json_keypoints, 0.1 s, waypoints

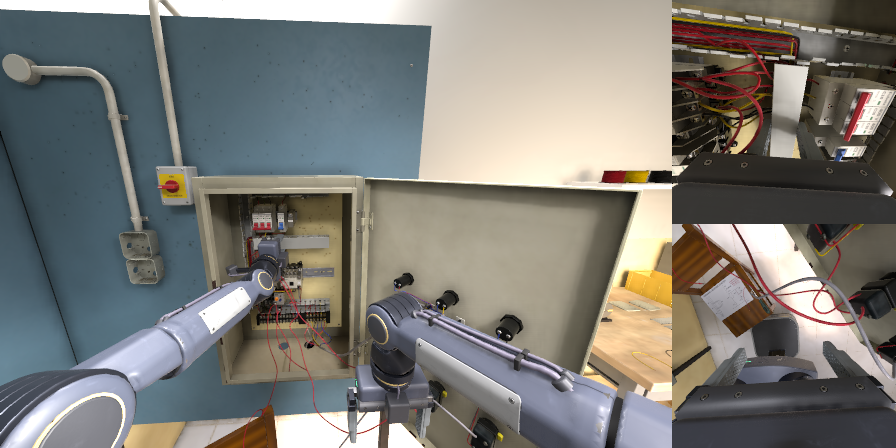R 363 -114 1161, 0 0 -100, 0 -100 0, 110. L 745 127 1380, 99 -10 12, -12 0 99, 36. Camera 71 -6 1608, 97 -6 -24, -6 -100 0
{"right": {"points": [362.8, -113.9, 1281.1, 362.6, -48.9, 1161.1, 362.7, -178.9, 1161.1]}, "left": {"points": [627.0, 139.2, 1365.0, 742.0, 127.2, 1407.3, 748.9, 127.3, 1352.2]}}

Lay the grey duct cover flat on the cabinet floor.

{"right": {"points": [360.8, -113.7, 1281.4, 360.8, -48.7, 1161.4, 361.0, -178.7, 1161.4]}, "left": {"points": [617.1, 138.0, 1363.3, 734.4, 125.7, 1387.6, 736.8, 125.8, 1367.8]}}
